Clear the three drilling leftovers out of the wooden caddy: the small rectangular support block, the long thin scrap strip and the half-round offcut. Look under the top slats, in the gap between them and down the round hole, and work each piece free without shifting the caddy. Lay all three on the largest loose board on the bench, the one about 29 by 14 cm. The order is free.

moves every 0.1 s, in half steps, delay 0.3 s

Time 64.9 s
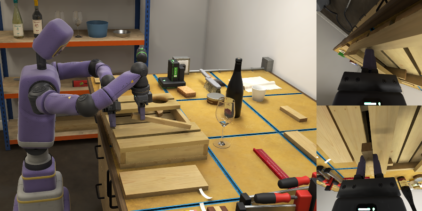C523 R489660592507600502472500596017e441639570 L460683616516584448559534573000e432645693

hold
R497502527498492498500e506494511 L495492505
R496506554497484496500e507484517 L494466511502500502540
R493506575497478495500e511482522 L487436529500496502540
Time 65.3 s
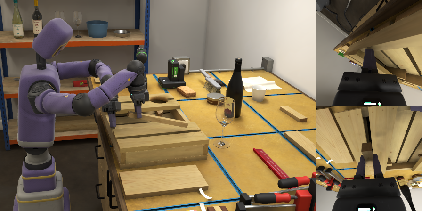C523 R487658592507600503472499596017e439638568 L460683616515584448559534573000e432645693

R489508588497474495500e519488533 L479424549502490502540
R490512594497472495500e525494542 L474444573507480503540
R492514591497472495500e526496548 L467470592509472504540
R495518589497470495500 L465484599509468506527
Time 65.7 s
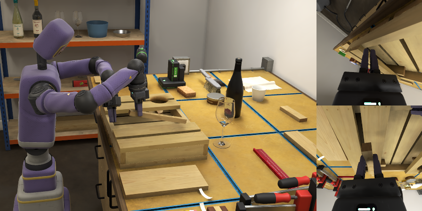C523 R487660601509600501462502593017e440635571 L459676619515585449557534574012e431641695

R500526580496470493500 L465488601510466508500
R508548551496468491500 L463490601510466508500
R518568521498466488500 L463490601511466506500
R527572501497466486500 L463490601511466506500
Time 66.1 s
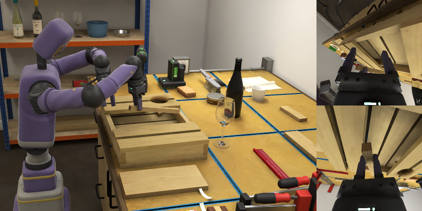C523 R486663621512599500443507582017e445634580 L453668637522588458541531586067e424634709

R532562496495466485500 L463490601512466508500
R535542499497466484500 L463490603512466508500
R534526506497466484500 L463490603511466506500
R536516509499466484500 L461490602509466506500
